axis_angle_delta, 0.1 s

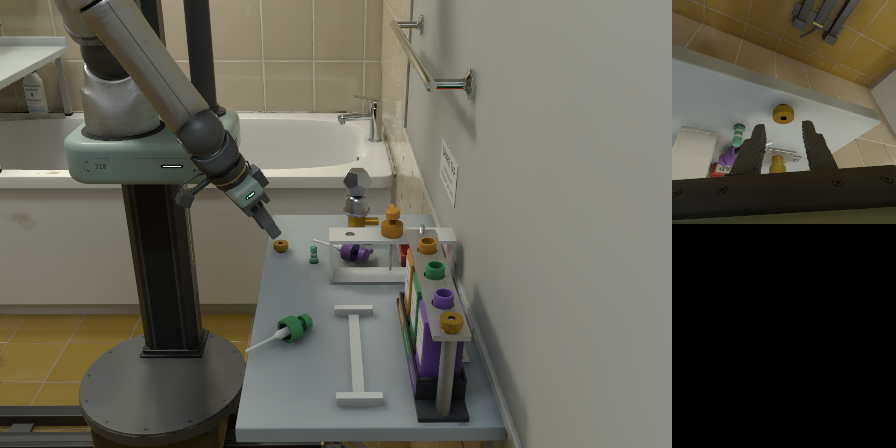R 271 310 56, -23 44 -87, -88 -48 0, 38. Camera 1324 417 572, -90 1 -44, 1 100 0

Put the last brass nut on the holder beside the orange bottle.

position: -0.3 0.8 -1.5; rotation: -0.58 0.79 -0.20 0.1
